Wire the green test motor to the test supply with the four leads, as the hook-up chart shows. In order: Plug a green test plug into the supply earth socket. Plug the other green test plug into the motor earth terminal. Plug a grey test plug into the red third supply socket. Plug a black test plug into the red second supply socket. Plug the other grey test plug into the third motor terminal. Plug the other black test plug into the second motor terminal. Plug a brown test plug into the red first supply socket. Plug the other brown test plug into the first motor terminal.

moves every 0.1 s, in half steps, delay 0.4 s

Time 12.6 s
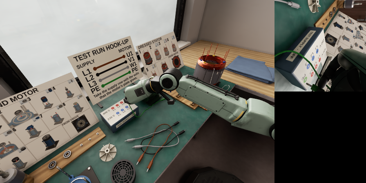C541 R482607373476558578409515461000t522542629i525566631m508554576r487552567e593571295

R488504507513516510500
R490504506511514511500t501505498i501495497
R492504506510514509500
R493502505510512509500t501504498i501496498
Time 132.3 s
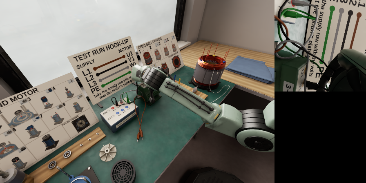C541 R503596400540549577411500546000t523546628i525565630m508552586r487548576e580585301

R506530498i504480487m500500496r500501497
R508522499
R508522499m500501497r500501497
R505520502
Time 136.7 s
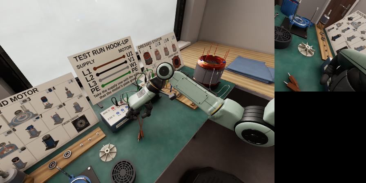C541 R491623345495600493404493474008t522537629i524576631m508552589r487548580e584588306

hold
R508518473496512502500
R514534451491526504500
R515536453489530505500
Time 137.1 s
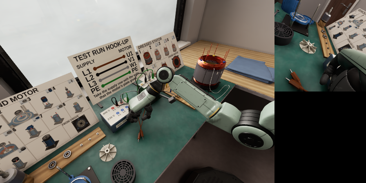C541 R491626345494600493404493474008t522537629i524576631m508552589r487548580e584591306

R510530468492528506500
R507528484493522503500
R504524494494512502500
R506514500494498500500
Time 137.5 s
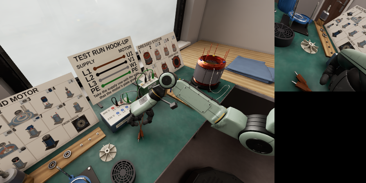C541 R492629341493599491402492480008t522537629i523576631m508552589r487548580e590594301

R513504501493488499500
R521502504490482498500
R525504507488478496500
R525502509489476494500
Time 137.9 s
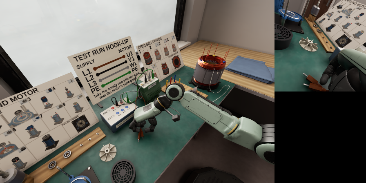C541 R493636334488598486401488500008t522537629i523576631m508552589r487548580e597596294

R527502508492476490500
R522502506494478490500
R517502504496482491500
R510502502
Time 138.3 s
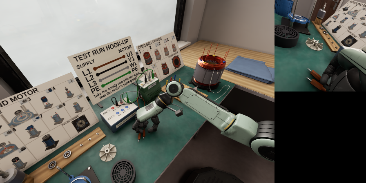C541 R498637335492597478401489488008t522537629i524576630m508552589r487548580e594595298

hold
hold
Ri500499500
R497500499501502497500i500498500
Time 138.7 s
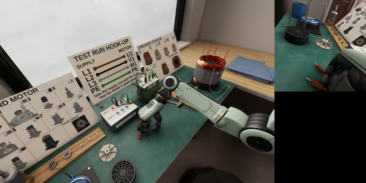C541 R503637336502596472404495473008t522537629i524576630m508552589r487548580e590593304

R493500494506514498500t500504500i501495500
R491500489508524499500
R496500491504518498500i501495500
Rt500502500i500495500
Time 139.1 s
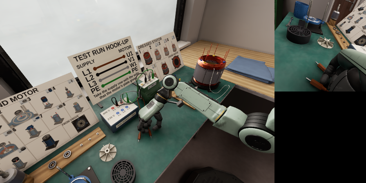C541 R504637336503596472404495472008t522537629i524576631m508552589r487548580e590593304

Rt500502500i500495500
R500502500503500501500t500503500i501495500
R500500500t500499500i500499500
R499498498500500500500t500501499i500498499m500500499r500500499
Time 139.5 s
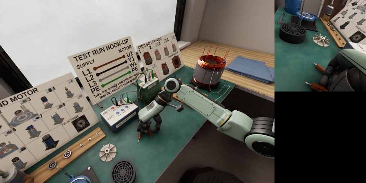C541 R502637335502597476401498484002t522541629i525571631m508552589r487548580e592594300

R500496500503500501500t500504497i500497497m500500497r500500497
R500490500509504505500t501506497i501495497m500500496r500500496
R498482501516508508500m500500496
R496476502524512512500t500506498i501494498m500500496r500500497
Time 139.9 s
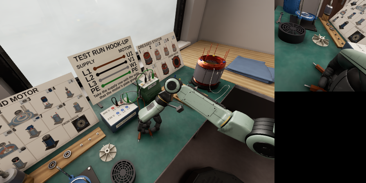C541 R502637335501597477401498484000t522542629i525567631m508552589r487548580e593594299

R493472503529514514500i501494497m500500496r500500497
R487466505529514514500m500500496r500500497
R477456514528512515500m500500496r500501497
R470454517527512513500m500500496r500501497
